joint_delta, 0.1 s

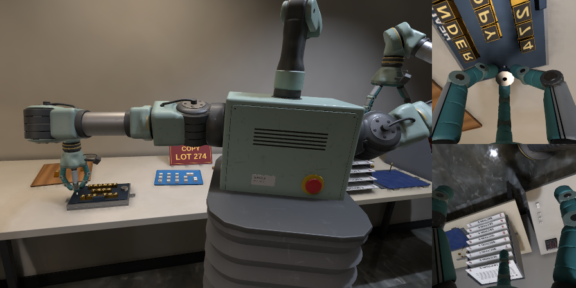R joints 145 68 -106 111 -123 155 101, 326 -383 413, 0 0 -100, 51 86 0, 142, tips 0 -82 147, 71 41 147, -71 41 147. L joints 104 101 -118 81 -117 90 168, 250 697 56, 0 0 -100, -83 -55 0, 21, tips 0 19 146, 16 -9 146, -16 -9 146. Torso joints 412. Base. Camera -565 120 519, 96 6 -29, 8 -99 6

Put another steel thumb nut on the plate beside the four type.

L499496488496510484504485t500491496i489506494m510507495
